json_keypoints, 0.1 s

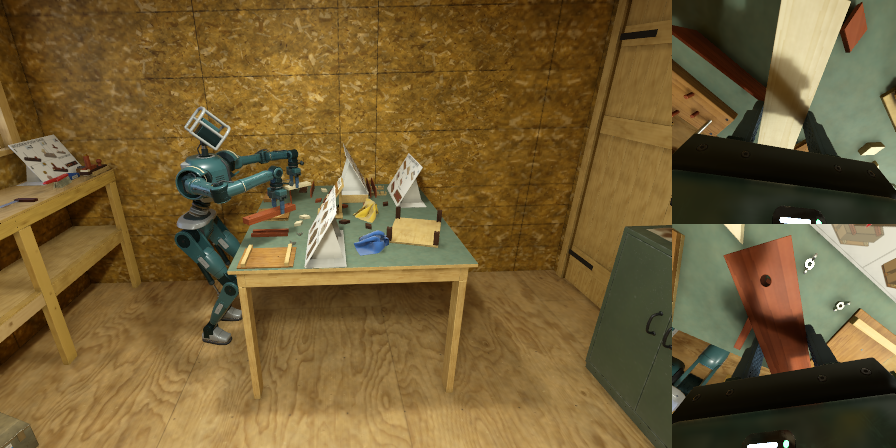R 504 -202 151, 0 -1 -100, 81 -58 0, 55. L 447 354 125, 0 0 -100, 73 -69 0, 54. Base. Camera 1095 -2000 839, -14 91 -38, 99 15 -2
{"right": {"points": [504.0, -201.5, 271.4, 473.5, -180.6, 151.3, 534.3, -223.9, 151.6]}, "left": {"points": [447.4, 353.4, 244.8, 474.2, 328.1, 124.7, 420.3, 379.1, 124.9]}, "base": [0.0, 0.0, 0.000]}

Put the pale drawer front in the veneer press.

{"right": {"points": [503.8, -200.9, 272.3, 477.0, -183.4, 152.2, 530.0, -221.1, 152.5]}, "left": {"points": [394.2, 380.1, 244.8, 421.6, 363.7, 124.7, 366.5, 396.7, 124.9]}, "base": [-0.1, -0.1, 0.000]}
